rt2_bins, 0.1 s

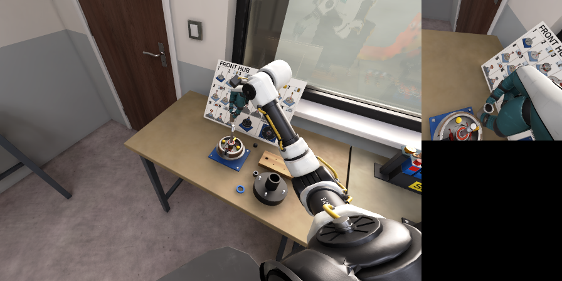R 520 -368 220, 4 20 -98, 99 -15 1, 5, tips 15 32 124, 16 61 126, 6 44 69, -10 41 61, -21 40 55. Base. Head -27 46. Camera 69 -41 653, 61 -31 -73, -45 -89 0

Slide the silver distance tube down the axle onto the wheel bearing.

0 123 130 129 128 128 127 255 129 127 128 128 128 128 128 128 127 128 128 128 128 128 128 128 128 128 128 128
